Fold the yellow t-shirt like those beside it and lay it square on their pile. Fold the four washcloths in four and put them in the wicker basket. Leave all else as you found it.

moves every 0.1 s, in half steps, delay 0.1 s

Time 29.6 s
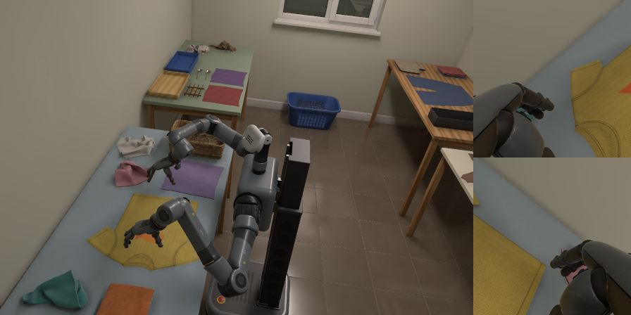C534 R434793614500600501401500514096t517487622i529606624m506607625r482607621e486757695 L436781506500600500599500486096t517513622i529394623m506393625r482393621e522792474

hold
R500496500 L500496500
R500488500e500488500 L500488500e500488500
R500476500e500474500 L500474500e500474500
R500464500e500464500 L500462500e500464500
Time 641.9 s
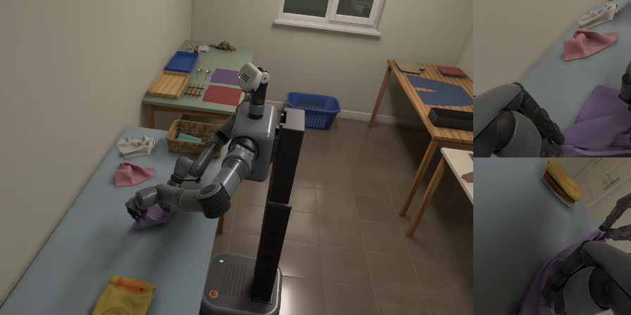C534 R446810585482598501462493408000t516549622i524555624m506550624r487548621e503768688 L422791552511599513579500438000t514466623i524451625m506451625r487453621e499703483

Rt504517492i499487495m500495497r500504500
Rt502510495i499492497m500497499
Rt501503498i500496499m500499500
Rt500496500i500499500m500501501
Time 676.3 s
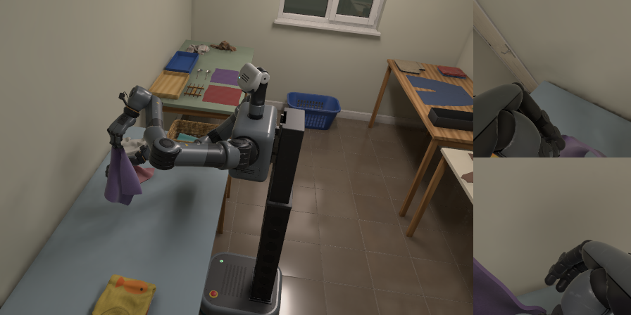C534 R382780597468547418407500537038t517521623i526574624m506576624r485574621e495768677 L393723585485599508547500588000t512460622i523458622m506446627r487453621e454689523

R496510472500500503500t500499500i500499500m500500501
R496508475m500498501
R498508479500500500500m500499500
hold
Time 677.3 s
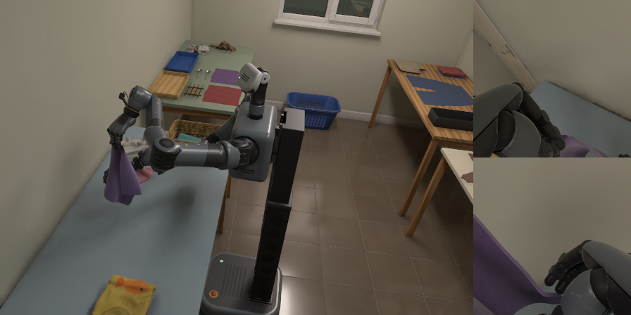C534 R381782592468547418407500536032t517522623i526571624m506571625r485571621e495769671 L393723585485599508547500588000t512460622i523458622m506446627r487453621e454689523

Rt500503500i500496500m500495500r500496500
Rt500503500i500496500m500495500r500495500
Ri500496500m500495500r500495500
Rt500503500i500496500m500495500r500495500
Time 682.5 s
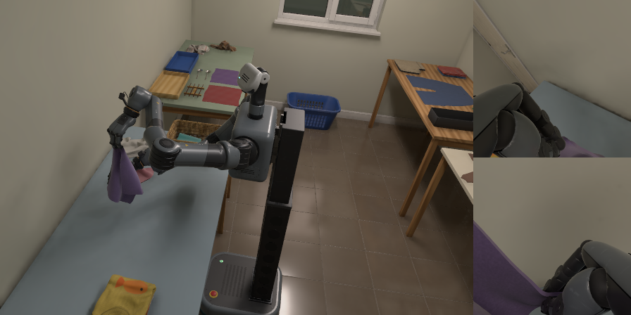C534 R381782592468547418407500536000t516540623i524552625m506543622r487547621e495768673 L393723585485599508548500588000t512460622i523458622m506446627r487453621e454689522

R515484514513496495500 L511492474503514500500e527480460
R520484514514496494500 L512494470504518498500e531486455
R522480518515494493500 L512496467506520500500e535492451
R523478519518494492500e483472547 L513498463506522500500
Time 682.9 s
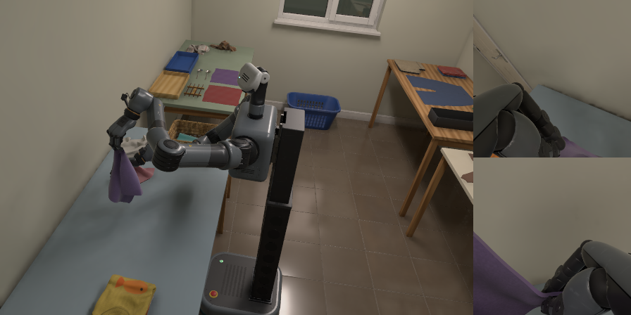C534 R385780595472556422406500534000t516540623i524552625m506543622r487547621e493765680 L395722579486598513558498581000t512460622i523458622m506446627r487453621e461686513

R525472521520494491500 L513498460506526500500
R527470520521494490500 L513502460507528498500
R530468520522492491500 L514504459507528498500
R530464520524492489500 L514506459507528498500t508474488
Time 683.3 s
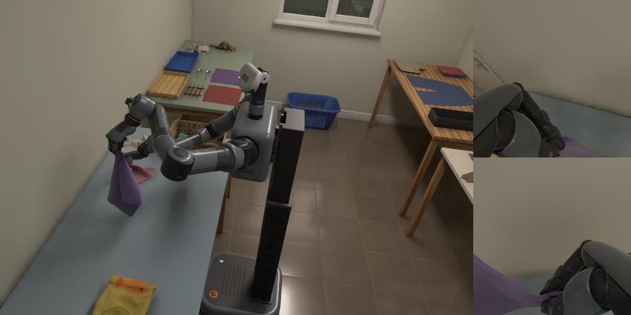C534 R391774600479568430405501530000t516540623i524552625m506543622r487547621e489758689 L398722571490598519573494568000t512459622i523458622m506446627r487453621e472686501

R532462519524492489500 L514510459507530498500
R533462517524492489500 L514516459507532498500
R533462515525492488500 L513520460507532498500
R531458513525492488500e472454515 L513522463508530500500
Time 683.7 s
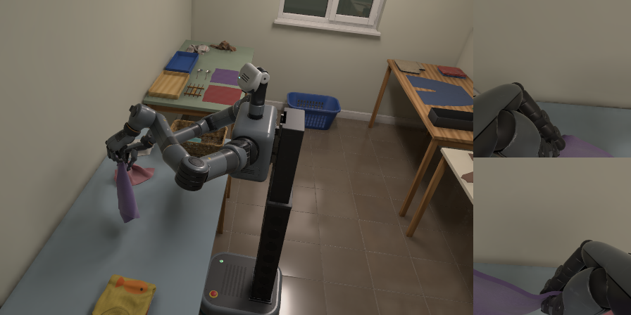C534 R398767604488581442403503525000t517541623i524552625m506543622r487547621e485751694 L401725562496597525586491549000t512459622i523458622m506446627r487453621e486686491

R533458512525492488500e472454512 L515526467508530500500
R534460510525492491500t504527487 L515530470507532498500
R533462506524492489500 L513532471507530498500
R530462503524492489500 L513532474507530498500
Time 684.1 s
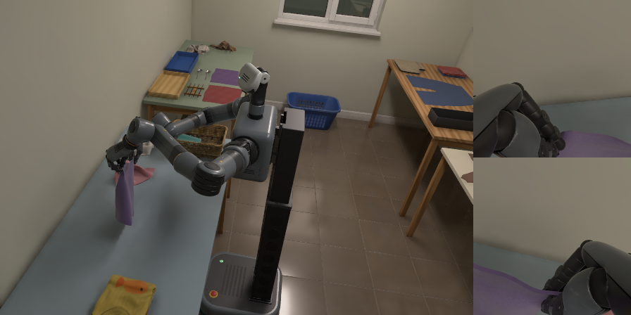C534 R406759607497591458402506520000t517541623i524552625m506543622r487547621e480742696 L404731555503595531595488527000t512456621i523458622m506448626r487453621e497685487

R528464499524492489500 L512532478508528500500
R528466496522494491500 L509534481507526501500
R527470495520494491500 L512534484506524500500
R524472492517494491500 L511530488506524500500t507488496i500501499m500506496r500496500
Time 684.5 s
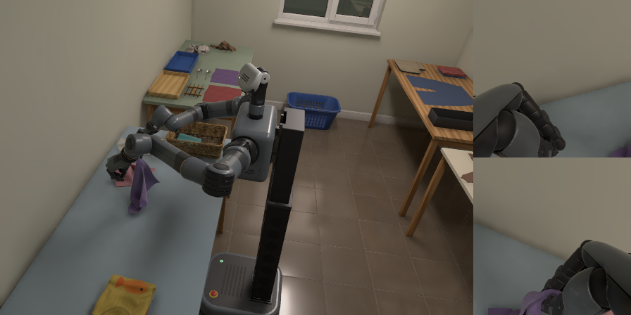C534 R412753608505596474402510517000t517541623i524552625m506543622r487547621e474735693 L407738551510594534599487506000t512456621i523458622m506448626r487453621e503684486

R521474492517494491500 L510528490504522498500
R520476494515496493500 L510526493504520498500t506489496i500501499
R515482495514496494500 L508524494504516498500t506487495i500503498
R513484495510496495500 L506518497503512500500t504495498i500499500m500504497
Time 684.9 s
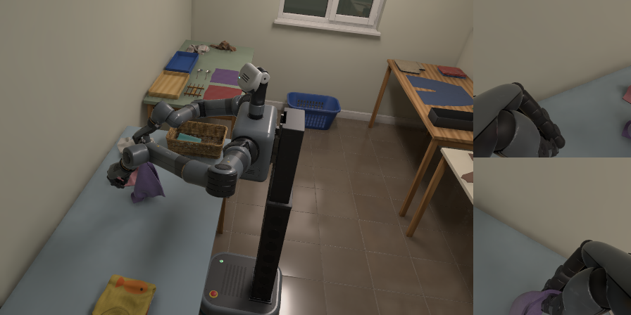C534 R417747607511598485402513515000t517541623i524552626m506543622r487547621e470730689 L409744549516592535599486490000t512456621i523455622m506447626r487449621e504684485

R508490497506498497500 L504510498t503503501i500495502m500502499
Li500495502
L501500501500500500500t503503501m500502499
Lt503502500i500496501
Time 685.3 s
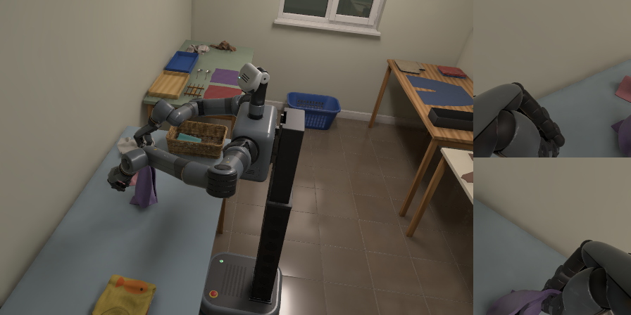C534 R418746606513599489402514514000t517542623i524552626m506543622r487547621e470729688 L410746548518592535598486486000t512458622i523453623m506447626r487449621e504684485

hold
Lm500502499
Lm500502499
hold
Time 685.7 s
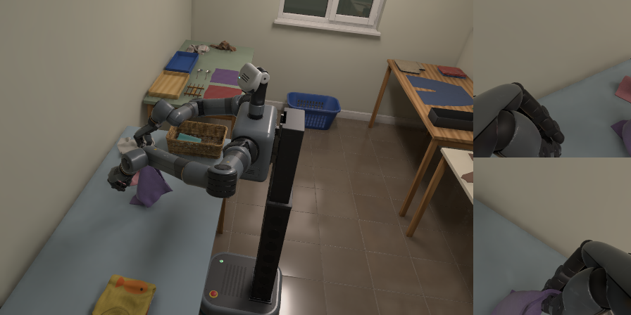C534 R418746606513599489402514514000t517542623i524552626m506543622r487547621e470729688 L410746549518592535598486486000t514460622i524449624m506448625r487449621e504684485

hold
Lt501499500
Li500501500m500502499
hold
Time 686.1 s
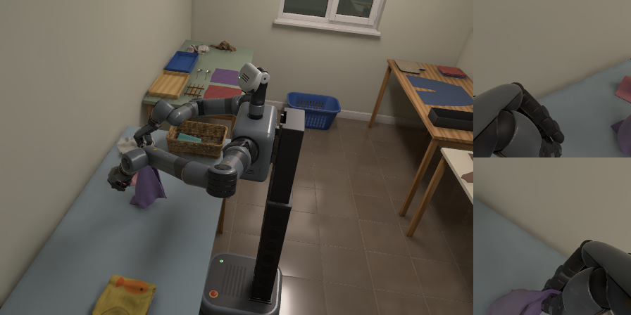C534 R418746607513599489402514514000t517542623i524552626m506543622r487547621e470729688 L410746549518592535598486486000t514460622i524449624m506448625r487449621e504684485

hold
Lt501498500
Li500501500
hold
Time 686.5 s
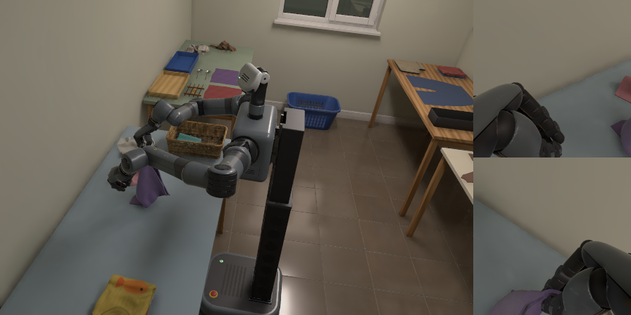C534 R418746607513599489402514514000t517542623i524552626m506543622r487547621e470729688 L410746549518592535598486486000t514460622i524449625m506449625r487449621e504684485

hold
Li500502499
hold
hold
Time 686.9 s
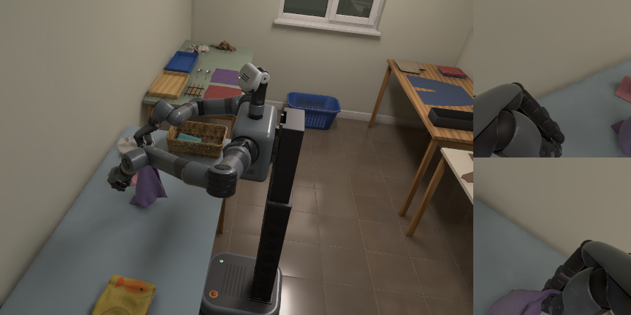C534 R418746607513599489402514514000t517542623i524552626m506543622r487547621e470729688 L410746549518592535598486486000t514460622i524450624m506449625r487449621e504684485

hold
Lt502498500
hold
Lt501497500
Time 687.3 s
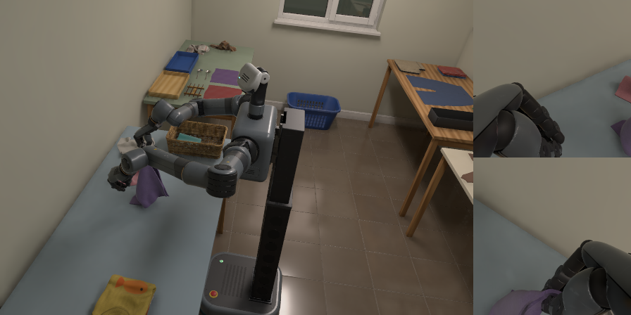C534 R418746607513599489402514514000t517542623i524552626m506543622r487547621e470729688 L410746549518592535598486486000t515460623i524450624m506449625r487449621e504684485

hold
hold
Lt501498499
hold
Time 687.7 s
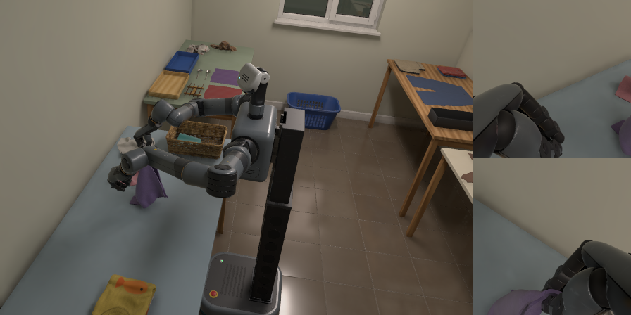C534 R418746607513599489402514514000t517542623i524552626m506543622r487547621e470729688 L410746549518592535598486486000t515459623i524449624m506449625r487449621e504684485

hold
hold
hold
hold
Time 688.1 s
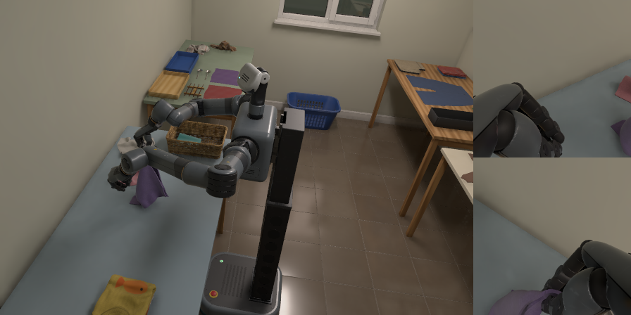C534 R418746607513599489402514514000t517542623i524552626m506543622r487547621e470729688 L410746549518592535598486486000t515460623i524449624m506449625r487449621e504684485

hold
hold
hold
hold
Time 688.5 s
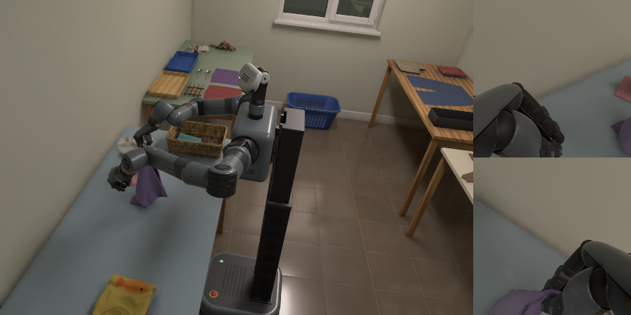C534 R418746607513599489402514514000t517542623i524552626m506543622r487547621e470729688 L410746549518592535598486486000t515460623i524449624m506449625r487449621e504684485

hold
R494490500500500503500 L497508500506500500500r500499500
R487480499502500507500 L496518499511500500500t501505501i500495501m500494500r499493501
R482472499502500510500 L494528500516500501500t501515501i501486502m500485501r499487501
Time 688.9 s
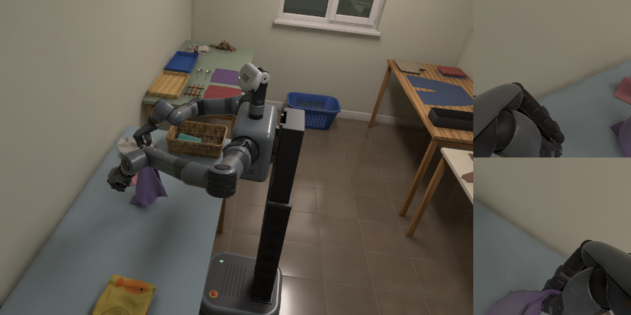C534 R417744607510599490402512514000t517542623i524552626m506543622r487547621e469728687 L410748549518590539598487486000t515460623i524449625m506447625r487447621e504685485

R479466499502500510500 L493532502517498502500t501520501i502475501m500482500r498476501
R476464499502500513500e491474497 L492536503520498502500t500517500i502483500m500488499r498482499
R476462499502500516500e491472497 L493538504523498502500t500510500i501489499m500489500r499490499
R476464499502502516500 L493540504524498501500m500493500r500497499
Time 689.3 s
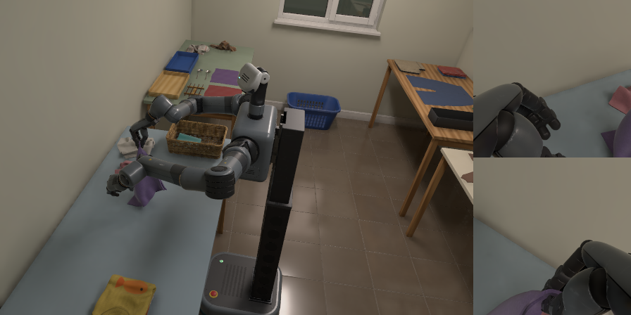C534 R412737606501600491401502514000t517541623i524552626m506543622r487547621e467723687 L408755550516584552598491485036t516481624i526427625m506429625r485425621e502686485

R476464499502502516500 L492540503524498501500t501502500m500495500
R476466499502500513500 L492540503526498502500
R477470501502500513500 L490540505526498502500
R480474501502500513500 L490538505524498501500
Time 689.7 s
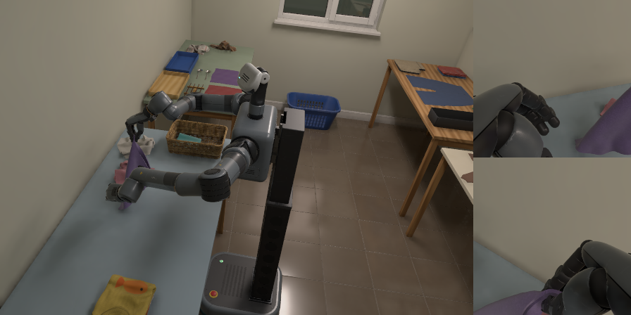C534 R406729606491599493401492515000t517541623i524552625m506543622r487547621e466719685 L406764551515573567599495484041t517482624i526425625m506424625r485424621e498690485

R482476499502500510500 L492534506523498502500
R483478500502500510500 L493530507523498502500
R487482499500500508500 L493528507520500502500e490544496
R490486499500500508500 L495522506516500501500e498552493
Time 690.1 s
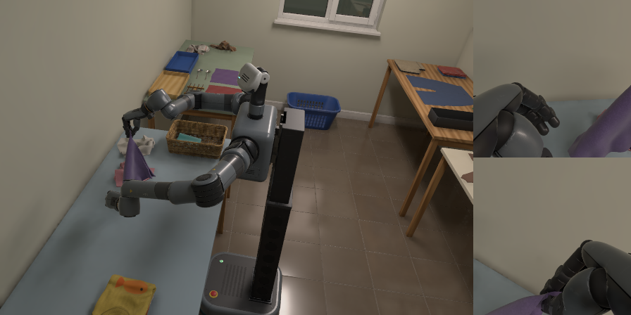C534 R402725606484599494402485514000t517541623i524552625m506543622r487547621e465717685 L404770553513562577599499485041t517482624i526425625m506424625r485424621e493698485

R493490499 L499518501513498501500e508550491
R496494502500500503500 L499508499507498501500
hold
hold
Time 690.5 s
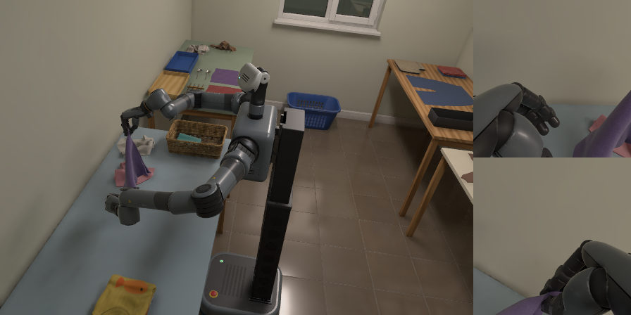C534 R401723606482598494403483514000t517541623i524552625m506543622r487547621e465716685 L403773553512557581599500485041t517482624i526425625m506424625r485424621e494704484

L500500503
hold
hold
hold
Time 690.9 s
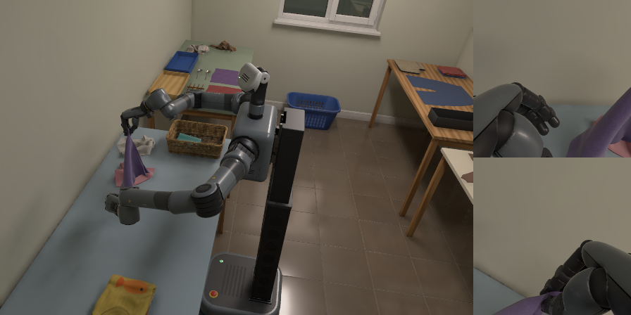C534 R401724606482598494403483514000t517541623i524552625m506543622r487547621e465716685 L403773553512557581599500485041t517482624i526425625m506424625r485424621e494704484

hold
R501500501
hold
hold
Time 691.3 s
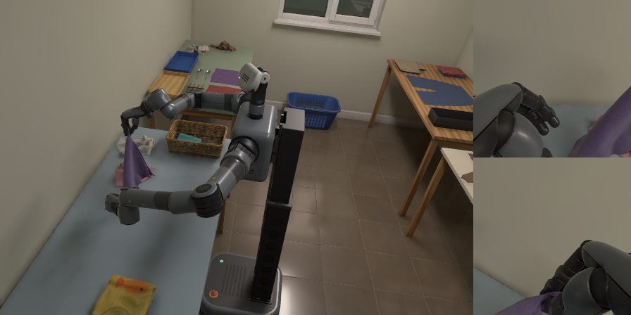C534 R401724606482598494403483514000t517541623i524552625m506543622r487547621e465716685 L403773553512557581599500485041t517482624i526425625m506424625r485424621e494704484

hold
hold
hold
hold
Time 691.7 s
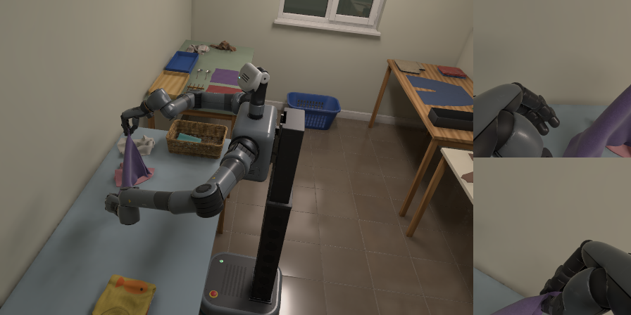C534 R401724606482598494403483514000t517541623i524552625m506543622r487547621e465716685 L403773553512557581599500485041t517482624i526425625m506424625r485424621e494704484

hold
hold
hold
hold
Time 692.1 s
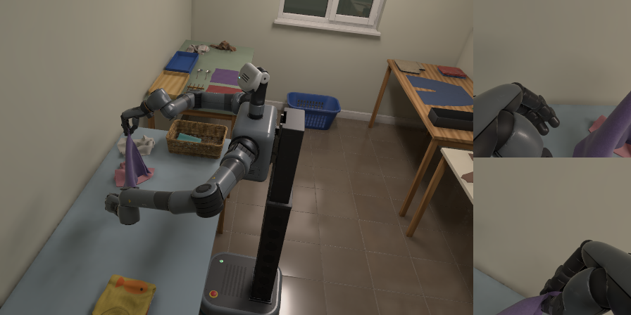C534 R401724606482598494403483514000t517541623i524552625m506543622r487547621e465716685 L403773553512557581599500485041t517482624i526425625m506424625r485424621e494704484

hold
hold
hold
hold
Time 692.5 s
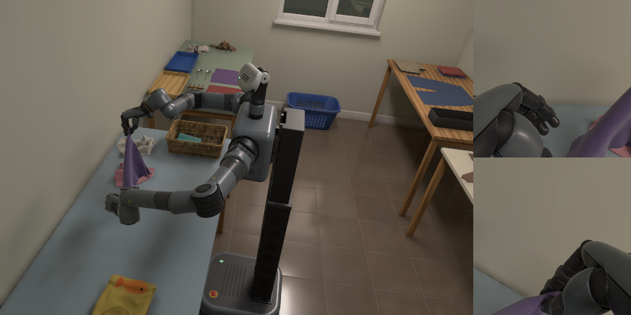C534 R401724606482598494403483514000t517541623i524552625m506543622r487547621e465716685 L403773553512557581599500485041t517482624i526425625m506424625r485424621e494704484

hold
hold
hold
hold
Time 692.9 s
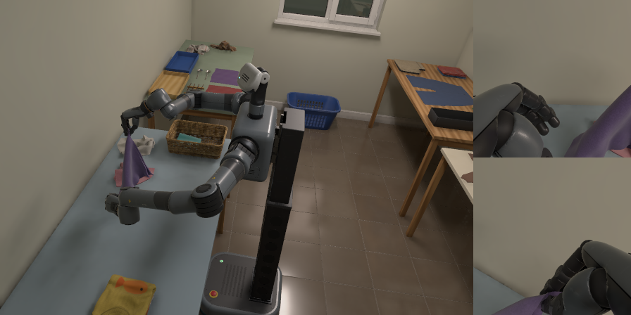C534 R401724606482598494403483514000t517541623i524552625m506543622r487547621e465716685 L403773553512557581599500485041t517482624i526425625m506424625r485424621e494704484

hold
hold
hold
hold
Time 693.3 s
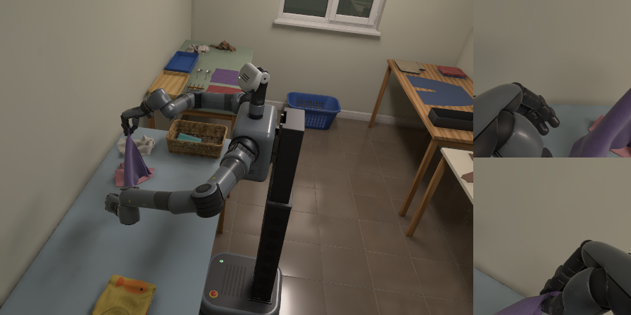C534 R401724606482598494403483514000t517541623i524552625m506543622r487547621e465716685 L403773553512557581599500485041t517482624i526425625m506424625r485424621e494704484

hold
hold
hold
hold
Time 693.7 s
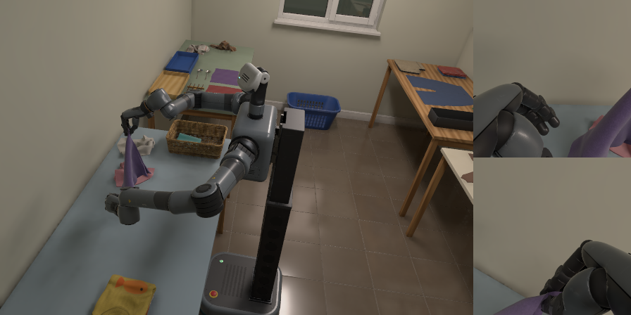C534 R401724606482598494403483514000t517541623i524552625m506543622r487547621e465716685 L403773553512557581599500485041t517482624i526425625m506424625r485424621e494704484

hold
hold
hold
hold
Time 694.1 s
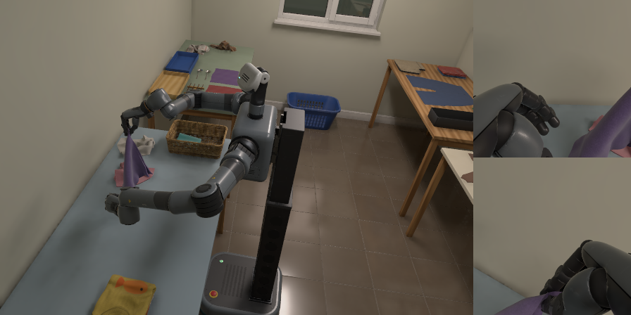C534 R401724606482598494403483514000t517541623i524552625m506543622r487547621e465716685 L403773553512557581599500485041t517482624i526425625m506424625r485424621e494704484

hold
hold
hold
hold
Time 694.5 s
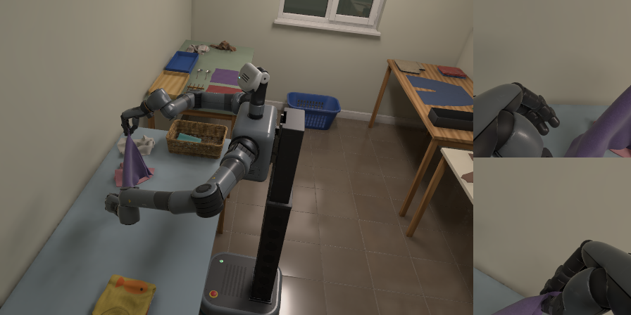C534 R401724606482598494403483514000t517541623i524552625m506543622r487547621e465716685 L403773553512557581599500485041t517482624i526425625m506424625r485424621e494704484

hold
hold
hold
hold
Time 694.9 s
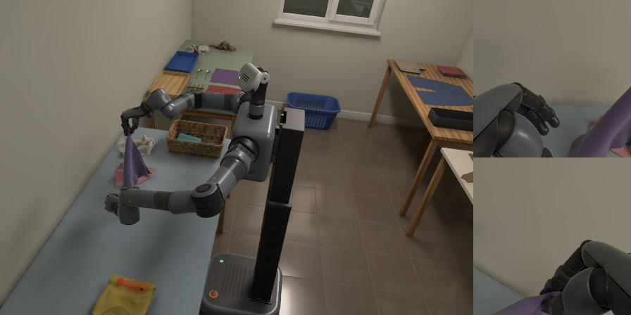C534 R401724606482598494403483514000t517541623i524552625m506543622r487547621e465716685 L403773553512557581599500485041t517482624i526425625m506424625r485424621e494704484

hold
hold
hold
hold
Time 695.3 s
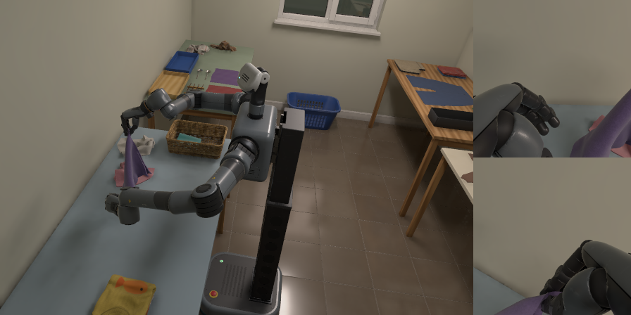C534 R401724606482598494403483514000t517541623i524552625m506543622r487547621e465716685 L403773553512557581599500485041t517482624i526425625m506424625r485424621e494704484

hold
hold
hold
hold
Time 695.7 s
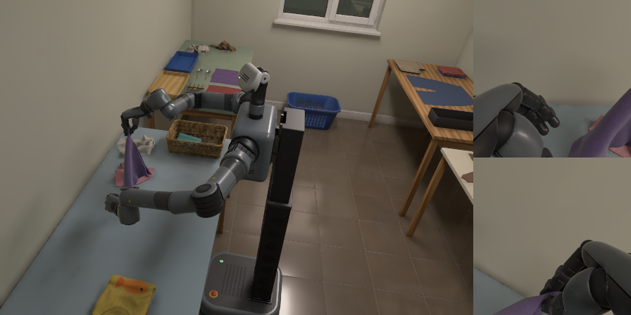C534 R401724606482598494403483514000t517541623i524552625m506543622r487547621e465716685 L403773553512557581599500485041t517482624i526425625m506424625r485424621e494704484

hold
hold
hold
hold
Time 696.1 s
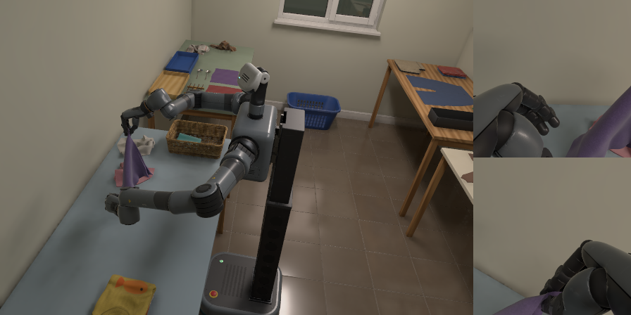C534 R401724606482598494403483514000t517541623i524552625m506543622r487547621e465716685 L403773553512557581599500485041t517482624i526425625m506424625r485424621e494704484

hold
hold
R504498501503506500500
R509498505507510498500
R512498508508514497500
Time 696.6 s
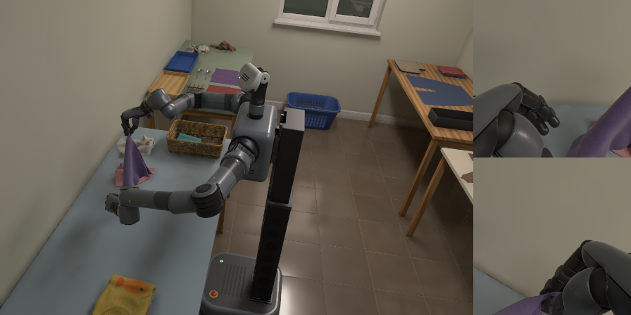C534 R402723606482598496403483517000t517541623i524552625m506543622r487547621e465716684 L403773553512558581599500485041t517482624i526425625m506424625r485424621e494704484

R512498508511518497500
R514496508513520495500e491466483
R516498509514522494500e493452487
R516496512514524494500e491452483
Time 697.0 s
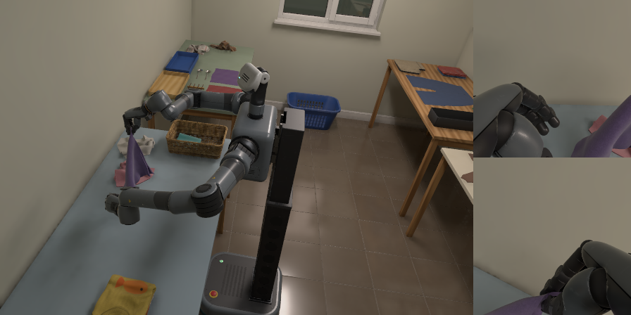C534 R404723609485599506405484528000t517541623i524552626m506543622r487547621e463709681 L403773553512557581599500485041t517482624i526425625m506424625r485424621e494704484

R517496511515526495500e494450480
R517498511517528494500e497432477
R516498509517528494500e504406479
R516496512515528493500e511398477
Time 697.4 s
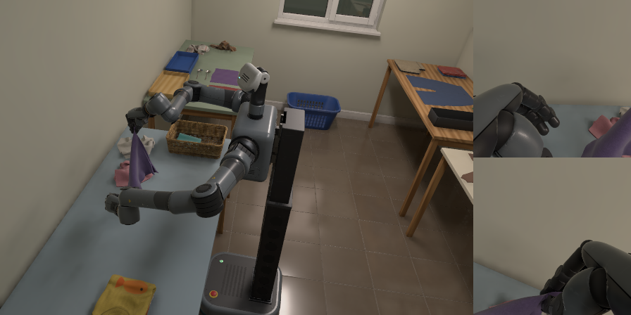C534 R408723612492598520412483544000t517541623i524553626m506543622r487547621e463695676 L403773553512557581599500485041t517482624i526425625m506424625r485424621e494704484

R516496512514528488500e515406467
R516496512512528487500e516420460
R514498511512528487500e517432456
R513498510510528487500e517442453
